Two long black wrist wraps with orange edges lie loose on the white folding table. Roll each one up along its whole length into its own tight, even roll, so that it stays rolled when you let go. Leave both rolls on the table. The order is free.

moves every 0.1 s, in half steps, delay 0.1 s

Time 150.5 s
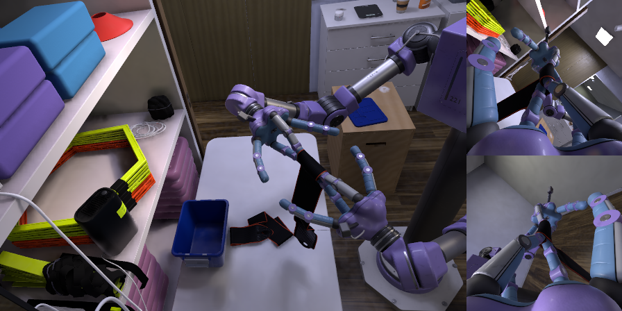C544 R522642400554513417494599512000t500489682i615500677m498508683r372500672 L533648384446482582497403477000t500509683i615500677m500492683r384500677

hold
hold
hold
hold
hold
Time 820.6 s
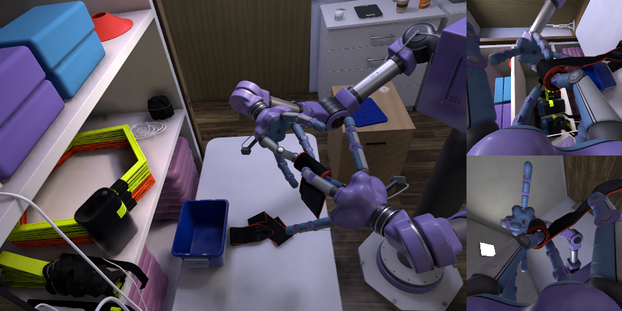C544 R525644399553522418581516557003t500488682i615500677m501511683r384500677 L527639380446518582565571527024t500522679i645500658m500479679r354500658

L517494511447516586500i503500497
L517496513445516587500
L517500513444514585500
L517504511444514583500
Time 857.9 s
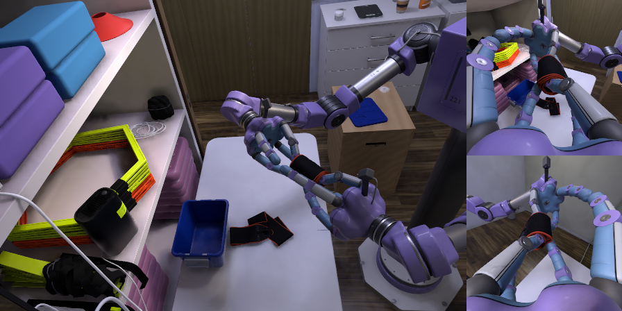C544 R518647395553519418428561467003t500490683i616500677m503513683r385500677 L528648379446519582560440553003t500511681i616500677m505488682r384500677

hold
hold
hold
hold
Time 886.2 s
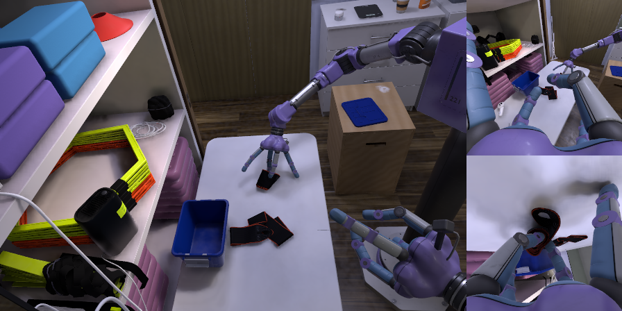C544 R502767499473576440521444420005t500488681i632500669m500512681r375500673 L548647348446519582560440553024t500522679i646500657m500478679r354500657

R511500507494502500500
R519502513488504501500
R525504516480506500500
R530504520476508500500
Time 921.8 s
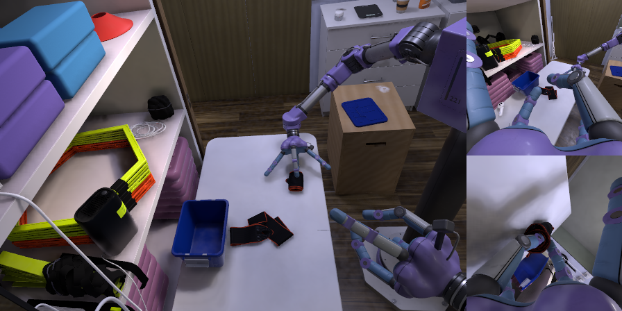C544 R533770497497545411484412456006t500490681i642500661m500515683r357500660 L548647348446519582560440553024t500522679i646500657m500478679r354500657

R497494492512498505500t500484500m500513497r497500497
R499494492514496505500t500485499m499514498r496500496
R499496492515494507500t500494498i501500499m500508499
R499498492515494507500m500503500
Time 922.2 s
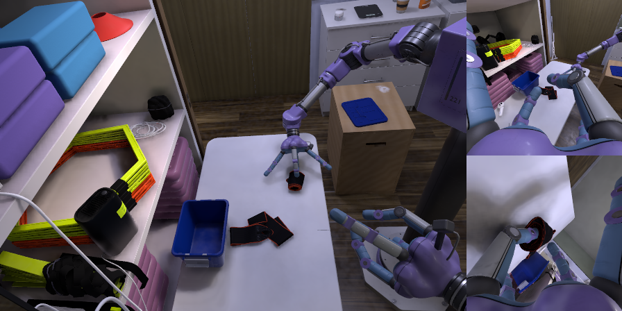C544 R533770496497552414487415449027t500476681i645500658m500523679r357500661 L548647348446519582560440553024t500522679i646500657m500478679r354500657

R497498492515496507500r495500496
R497496492513496507500t500499500
R499494492511494507500r497500497
R499494492508496503500
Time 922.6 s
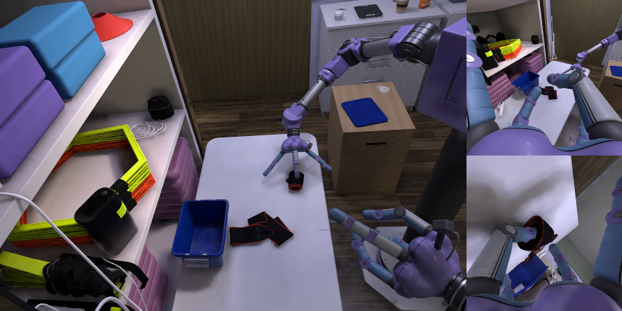C544 R533769494497561421495421439036t500472679i646500657m500528678r354500658 L548647348446519582560440553024t500522679i646500657m500478679r354500657

R500496494
R500496496502500500500
hold
R500498498t500501500
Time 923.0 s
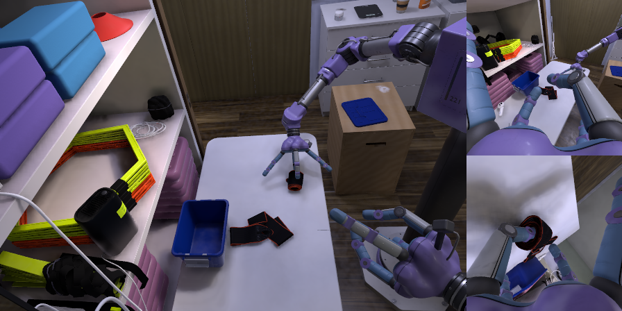C544 R533768493498564423497423436037t500472679i646500657m500528678r354500657 L548647348446519582560440553024t500522679i646500657m500478679r354500657

hold
hold
hold
R498502502502500500500
R496502504504500500500
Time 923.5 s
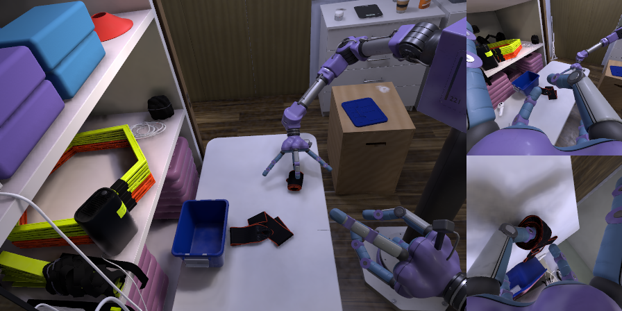C544 R533768493498564423497423436036t500473678i646500657m500528678r354500657 L548647348446519582560440553024t500522679i646500657m500478679r354500657

R497502510504500500500
R499502518504500500500
R500502528504498500500
R501500536502494500500
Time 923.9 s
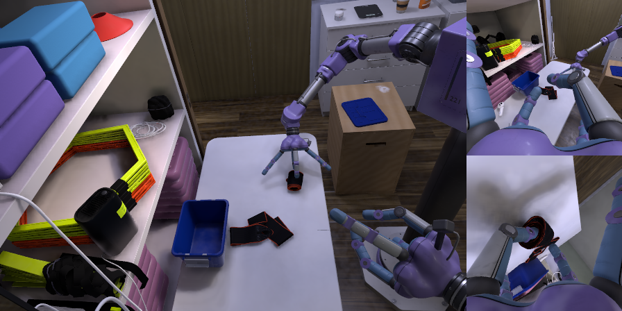C544 R532769495498566425497425434036t500473678i646500657m500528678r354500657 L548647348446519582560440553024t500522679i646500657m500478679r354500657

R501496538500490500500
R499488536500484500500
R494472531502476500500
R486456523504468500500
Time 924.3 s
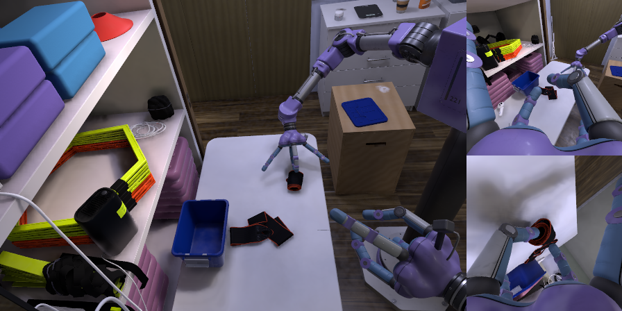C544 R532767504505567426503426433036t500473678i646500657m500528678r354500657 L548647348446519582560440553024t500522679i646500657m500478679r354500657

R477442514506466502500
R470436504506468502500
R480456500506480502500
R492484499
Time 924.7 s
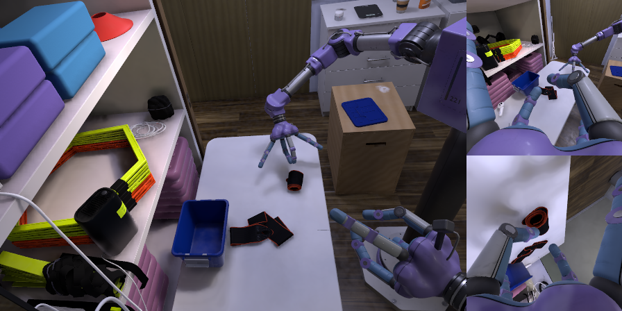C544 R528755506520570432519429432036t500473678i646500657m500528678r354500657 L548647348446519582560440553024t500522679i646500657m500478679r354500657

hold
hold
R491498483502512496500r501500501 L500514500498500504500t500503500m500497500
R481494463508524493500t500503499i498500502m500495498r503500502 L500532502497500508500
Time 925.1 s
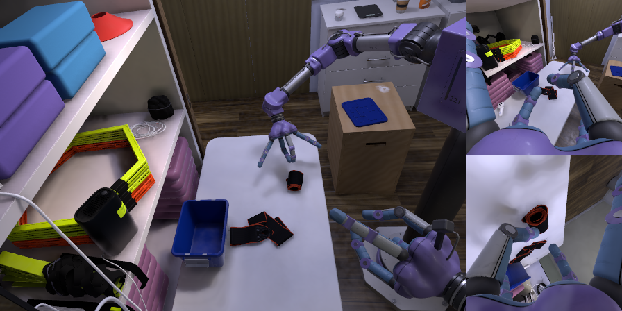C544 R528755506521571433520430432036t500473678i646500657m500528678r354500657 L548647348446519582560440553024t500522679i646500657m500478679r354500657

R472492444513536491500t500499500i499500500m500501500r500500501 L500550504495502512500
R464488431517544489500t500502499i498500501m500496499r501500501 L500560504493502515500
R462488425517546489500t500505498i494500505m500493497r504500504 L500566506493502515500
R462490425517546489500t500507497i493500506m500490496r508500506 L500564504493502515500
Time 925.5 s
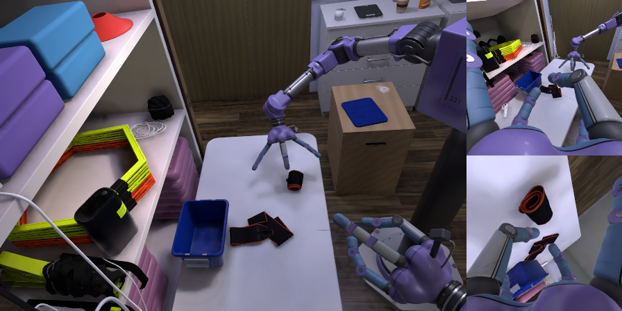C544 R521753494508577436494436423032t500474678i644500659m500525678r355500658 L548658349445518582566448555030t500524679i646500657m500475679r354500657

R460494425517548489500i492500506r508500506 L500564506493504517500
R458494425517550489500t500495502i505500496m500507503r495500496 L500564506491504517500
R460496423519550488500t500494503 L500566506491502517500
R460500423519550488500m500508504 L500564504493502515500
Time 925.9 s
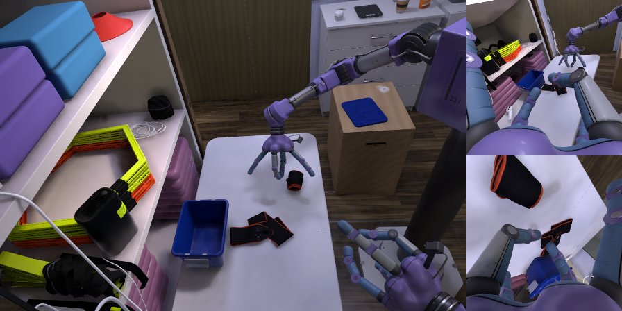C544 R513752480496583444466446423020t500479676i638500664m500519675r361500663 L548670350445516582572458556030t500525679i646500657m500475679r354500657

R460502421519550488500 L500566504493502515500
R458506423519550488500i501500499 L498564506493502517500
R458510423519550486500 L500566506491502517500
R458514419519550486500 L500568506491502517500
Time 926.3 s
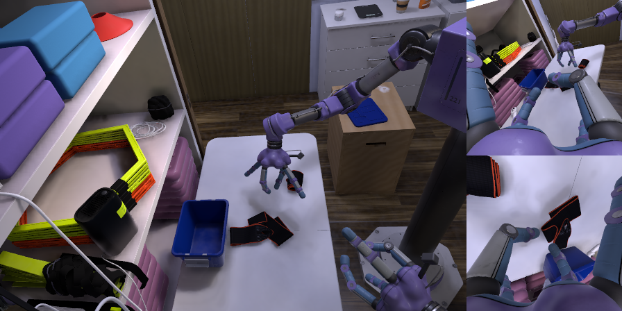C544 R502752463486591461432462437034t500473679i645500658m500527679r354500657 L548686351445513582578472556030t500525679i646500657m500475679r354500657

R457518415521552486500 L500572506491502517500
R457520413523554486500 L500572506491502517500
R457522413523552486500 L500570506491502517500
R462522423519548488500 L500564504493502515500
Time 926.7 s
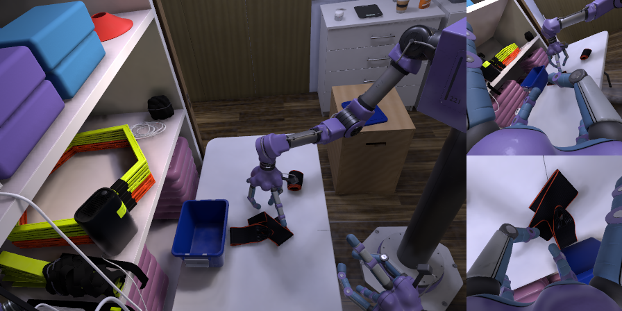C544 R492756446485597480409479464034t500473679i646500658m500527679r354500657 L548701352445511583581486556030t500525679i646500657m500475679r354500657

R467522432517542491500 L500556504493502513500
R469522440515538493500 L500550504493502511500
R472520448513532493500 L500544504495502510500
R479516460510526495500 L500534502497502508500
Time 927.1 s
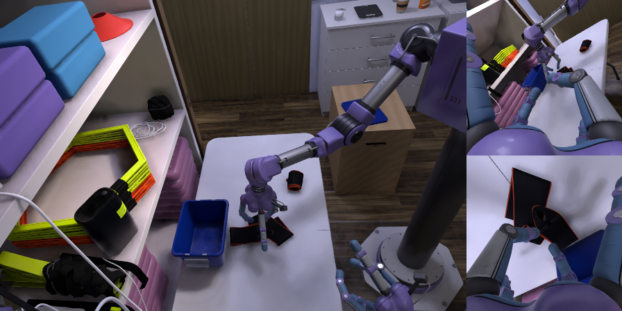C544 R485760432489599496401489492034t500473679i646500658m500527679r354500657 L549713353445509583583497555030t500525679i646500657m500475679r354500657

R490510479506514498500 L500518502
L500504502498500500500
L500500502
R500504502
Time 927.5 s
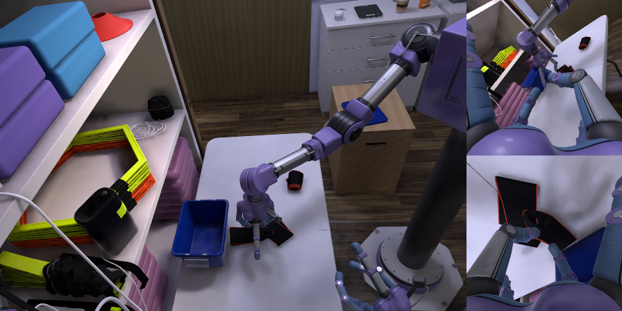C544 R483761428491600501400491501034t500473679i646500658m500527679r354500657 L549716354445509583584500555030t500525679i646500657m500475679r354500657

hold
R500518500
R500540500
R500558500
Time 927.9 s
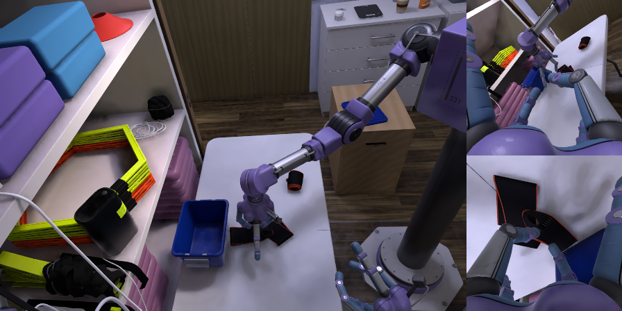C544 R483764428491600501400491500034t500473679i646500658m500527679r354500657 L549716354445509583584500555030t500525679i646500657m500475679r354500657

R500560500
R502544500
R502520500
hold
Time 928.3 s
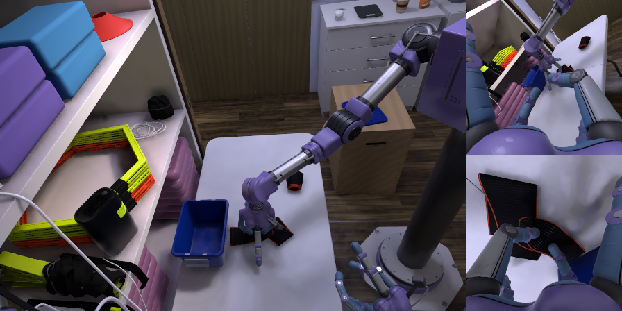C544 R483774428491600501400491500034t500473679i646500658m500527679r354500657 L549716354445509583584500555030t500525679i646500657m500475679r354500657

hold
R500502500
R500506500
R500508500
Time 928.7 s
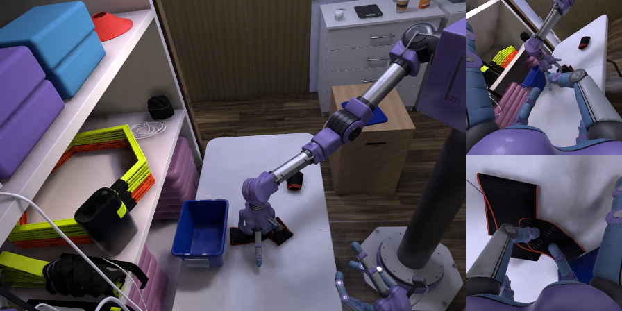C544 R483775428491600500400491500034t500473679i646500658m500527679r354500657 L549716354445509583584500555030t500525679i646500657m500475679r354500657

R500510500
R498510500
R500500500t500499501
hold
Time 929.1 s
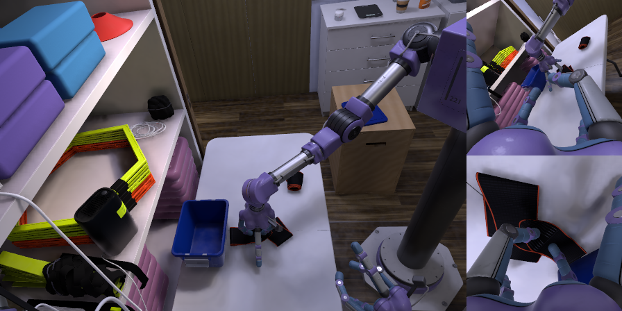C544 R483776428491600500400491500032t500475678i646500658m500526679r354500657 L549716354445509583584500555030t500525679i646500657m500475679r354500657

hold
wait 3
Rt500504500m500496500
Rm500495500
Rt500505500m500495500
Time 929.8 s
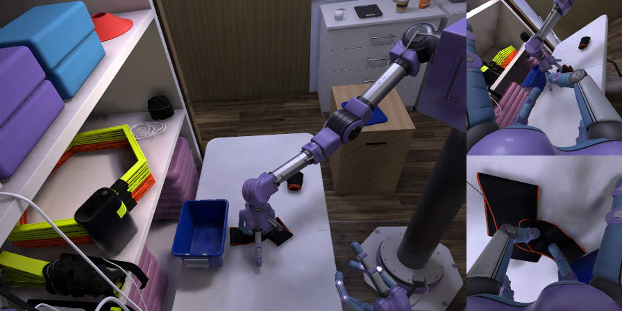C544 R483776428491600500400491500032t500475679i646500658m500526679r354500657 L549716354445509583584500555030t500525679i646500657m500475679r354500657

Rt500505500m500494500
Rt500505500m500494500
R500502500t500505500m500494499
Rt500505500m500494499
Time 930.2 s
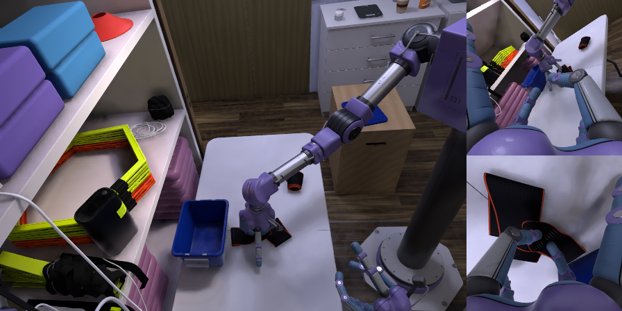C544 R483775428491600500400491500020t500481679i646500658m500520680r354500657 L549716354445509583584500555030t500525679i646500657m500475679r354500657

Rt500505500m500494500
R500502500t500505500m500495500
Rt500506500m500494500
Rt500506499m500493499
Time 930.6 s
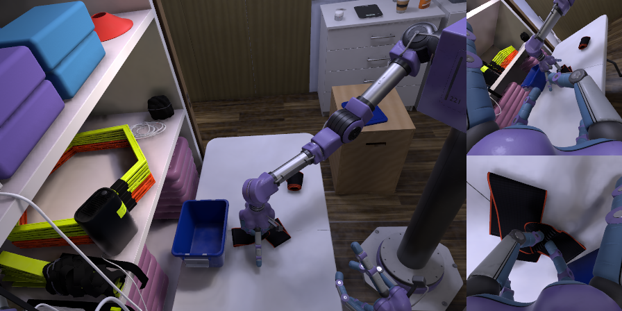C544 R483775428491600500400491500010t500486679i646500658m500515680r354500657 L549716354445509583584500555030t500525679i646500657m500475679r354500657

Rt500506499m500493499
Rt500507499m500498498
R502504502t500504498m500494497
Rt500507496i496500503m500488494r503500502
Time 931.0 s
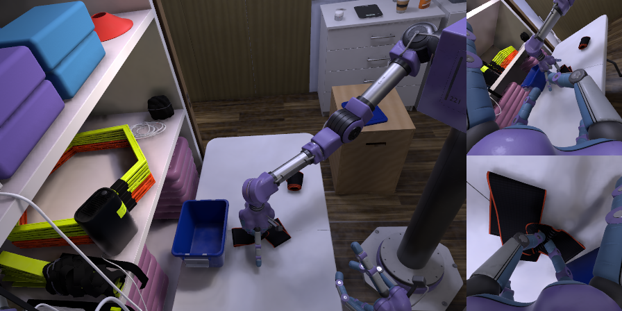C544 R483775428491600500400491500003t500490681i646500658m500513681r354500657 L549716354445509583584500555030t500525679i646500657m500475679r354500657

R500502500t500508495i493500506m500484493r508500506
Ri492500506r511500509
R502502500i492500506r508500506
Ri492500506r504500503
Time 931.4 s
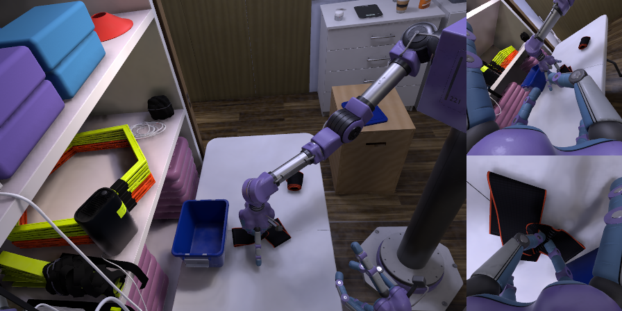C544 R483775428491600500400491500002t500490680i641500661m500512681r362500665 L549716354445509583584500555030t500525679i646500657m500475679r354500657

Ri492500505r502500501
Ri492500505
Ri492500505
R500496500t500511494i492500505m500484491r497500498
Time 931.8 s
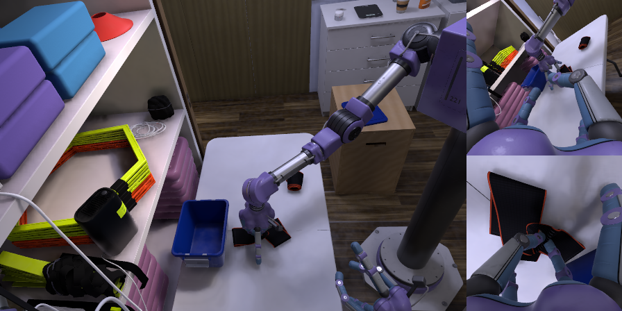C544 R483775428491600500400491500002t500490680i630500669m500512681r373500672 L549716354445509583584500555030t500525679i646500657m500475679r354500657

R500488500498496502500t500512493i491500505m500483490
R500474502494492506500i491500504r496500497
R502456502493488511500i493500503
R502436502493486513500r497500498
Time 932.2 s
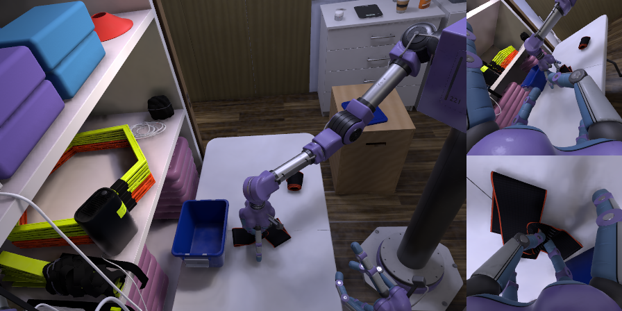C544 R483772428489599498401489498002t500490680i620500675m500512681r374500673 L549716354445509583584500555030t500525679i646500657m500475679r354500657

R502416502491482515500
R500402502489480517500
R500384502489480517500i499500501
R500368502487478517500
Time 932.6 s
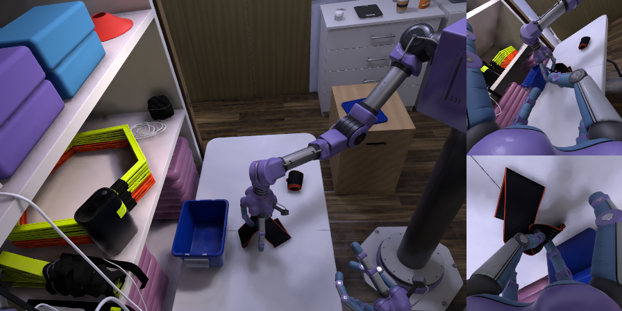C544 R483755428478597490404477487002t500490680i616500676m500512681r375500673 L549716354445509583584500555030t500525679i646500657m500475679r354500657

R500360502487478519500
R500360504487478519500
R500358500487476519500
R502358498487476519500
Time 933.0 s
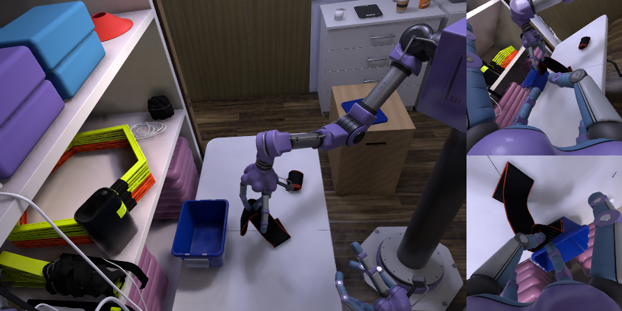C544 R483727428467592477411462475002t500490680i616500677m499512681r374500673 L549716354445509583584500555030t500525679i646500657m500475679r354500657

R508358495487478519500
R513358493487478519500
R519358490487476519500
R523358486487476519500
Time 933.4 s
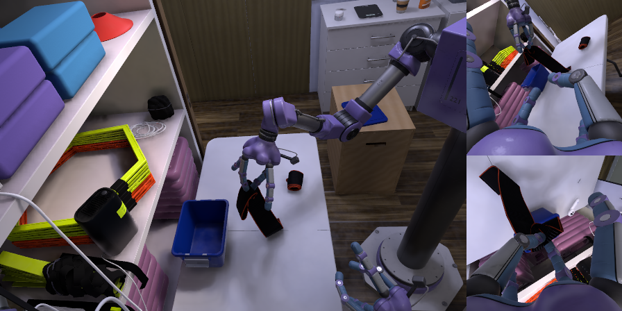C544 R485697427459583463423447465002t500491680i616500677m499512681r374500673 L549716354445509583584500555030t500525679i646500657m500475679r354500657

R529360482487476519500
R534360477487476519500
R540368473487478519500t500511494
R546380470487478519500
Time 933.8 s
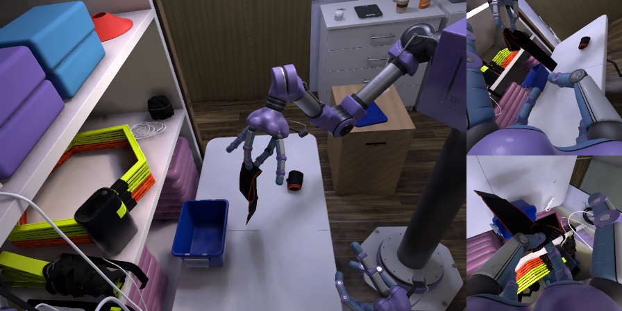C544 R491667423456573448439433458002t500491680i616500677m499512681r374500673 L549716354445509583584500555030t500525679i646500657m500475679r354500657

R551402466487476519500
R557422463487476519500
R561448461485478519500
R565470459485478519500
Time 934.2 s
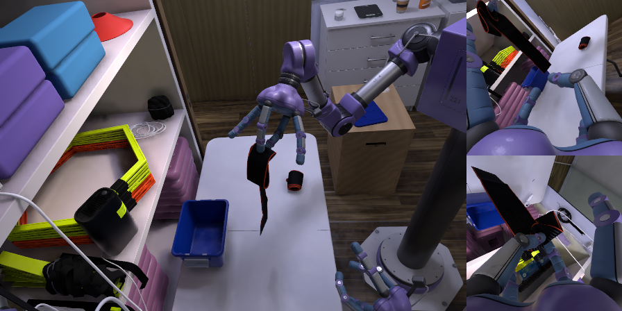C544 R502645415456562435457422455002t500491680i616500677m499512681r374500673 L549716354445509583584500555030t500525679i646500657m500475679r354500657

R563488459487478517500
R561496459489480515500
R555500464493486511500
R550502468496492506500
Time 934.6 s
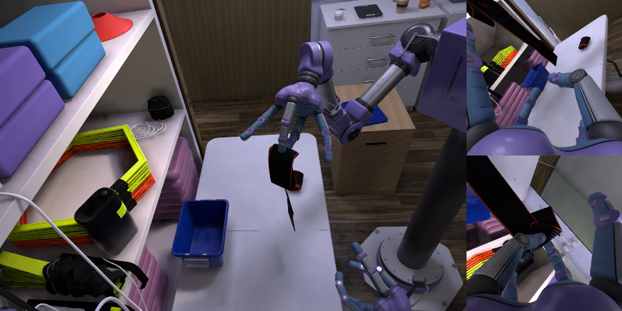C544 R515640406459550424474413457002t500491680i616500677m498512681r374500673 L549716354445509583584500555030t500525679i646500657m500475679r354500657

R544500470498496504500
R540500473
R534498477
R529494482
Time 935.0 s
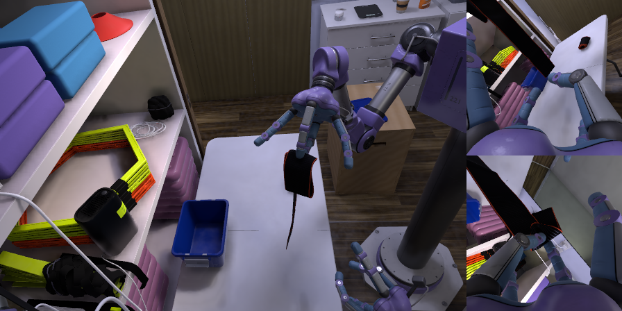C544 R525640400460547421479412458001t500491680i616500677m498512681r374500673 L549716354445509583584500555030t500525679i646500657m500475679r354500657

R521480486
R517460489
R511436491
R508416493
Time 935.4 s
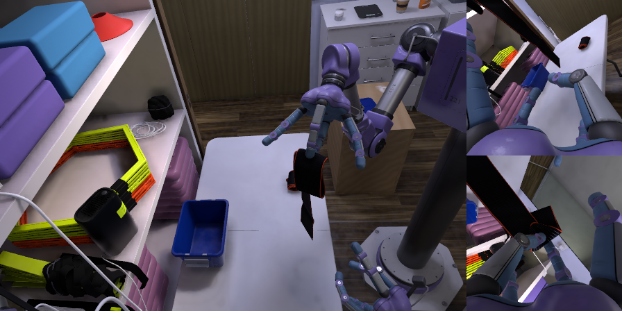C544 R530636396460547421479412458001t500491680i616500677m498512681r374500673 L549716354445509583584500555030t500525679i646500657m500475679r354500657

R504394498
R500376500
R500366500
R500364500
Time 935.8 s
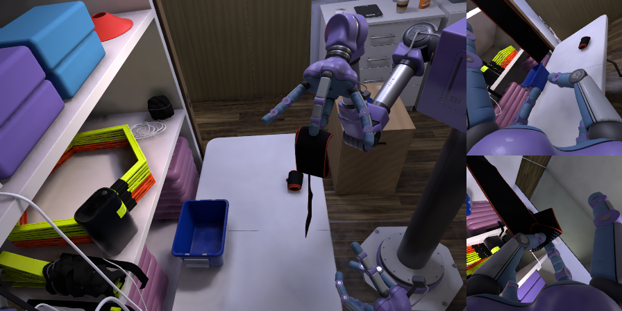C544 R531614396460547421479412458001t500491680i616500677m498512681r374500673 L549716354445509583584500555030t500525679i646500657m500475679r354500657

R500370502
R500380502
R500402502
R500422502
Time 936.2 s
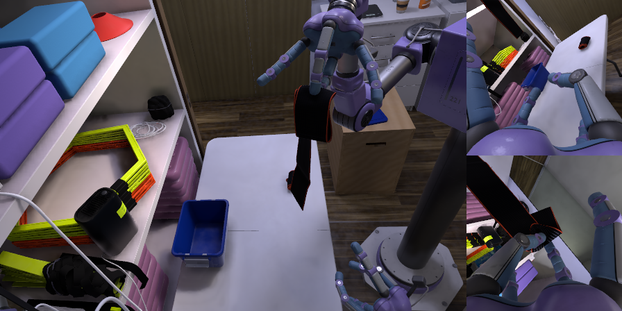C544 R531587396461548422478412457001t500491680i616500677m498512681r374500673 L549716354445509583584500555030t500525679i646500657m500475679r354500657

R500448502
R500468500
R502486500
hold
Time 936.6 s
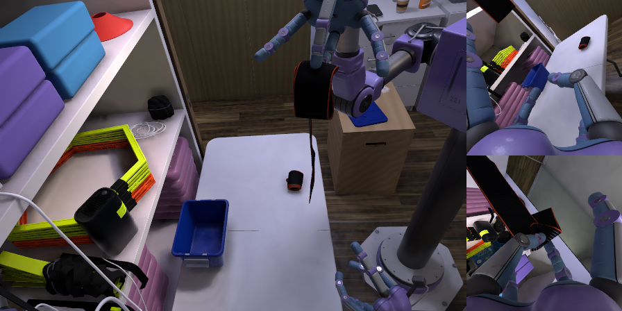C544 R531575396460548422478412458001t500491680i616500677m498512681r374500673 L549716354445509583584500555030t500525679i646500657m500475679r354500657

hold
R500500500
hold
hold
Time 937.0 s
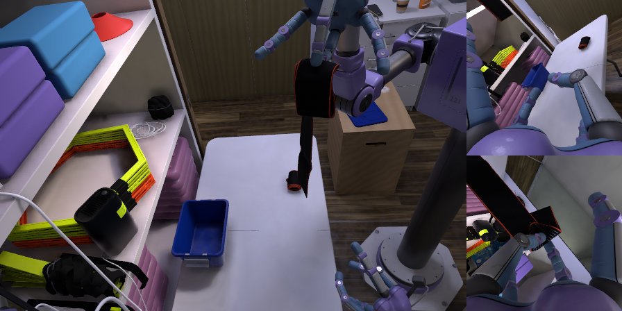C544 R531574396460547421479412458001t500491680i616500677m498512681r374500673 L549716354445509583584500555030t500525679i646500657m500475679r354500657

hold
hold
hold
hold
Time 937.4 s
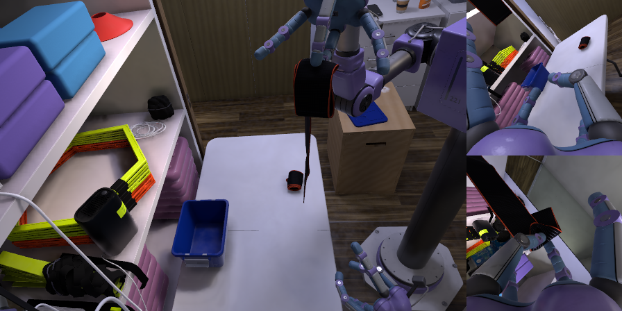C544 R531574396460547421479412458001t500491680i616500677m498512681r374500673 L549716354445509583584500555030t500525679i646500657m500475679r354500657

hold
hold
hold
hold
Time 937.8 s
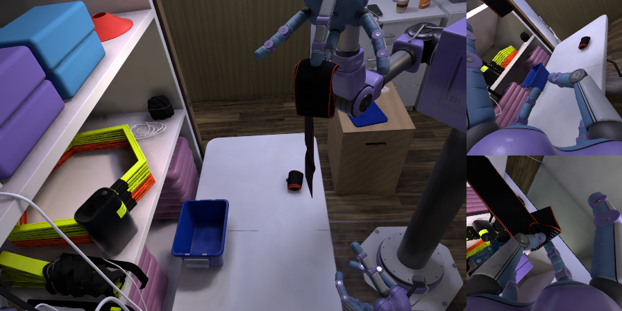C544 R531574396460547421479412458001t500491680i616500677m498512681r374500673 L549716354445509583584500555030t500525679i646500657m500475679r354500657

hold
hold
hold
hold
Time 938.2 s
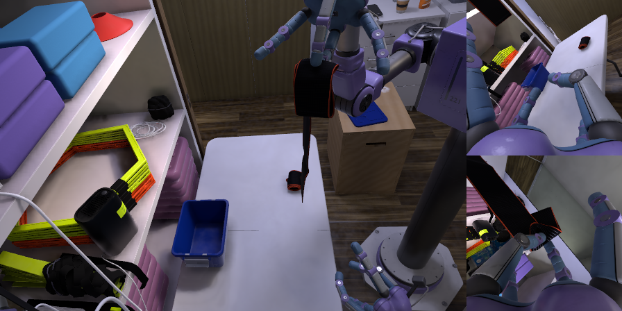C544 R531574396460547421479412458001t500491680i616500677m498512681r374500673 L549716354445509583584500555030t500525679i646500657m500475679r354500657

hold
hold
hold
hold
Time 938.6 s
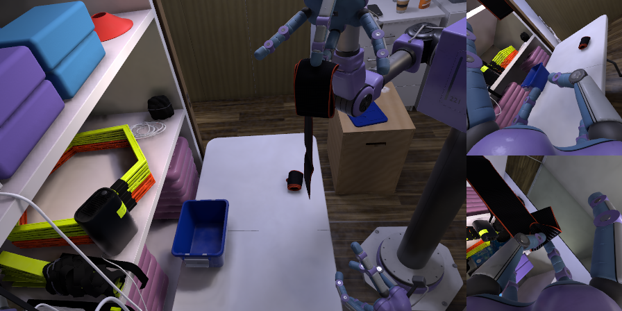C544 R531574396460547421479412458001t500491680i616500677m498512681r374500673 L549716354445509583584500555030t500525679i646500657m500475679r354500657

hold
hold
hold
hold
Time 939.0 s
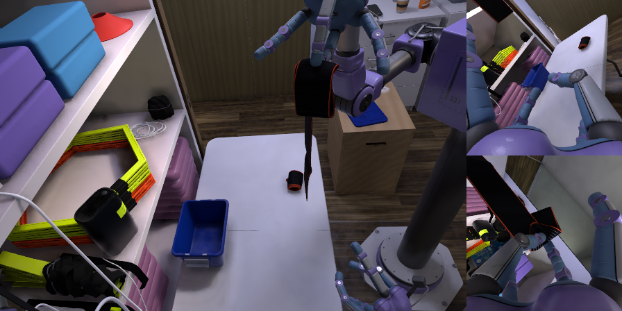C544 R531574396460547421479412458001t500491680i616500677m498512681r374500673 L549716354445509583584500555030t500525679i646500657m500475679r354500657

hold
hold
hold
hold
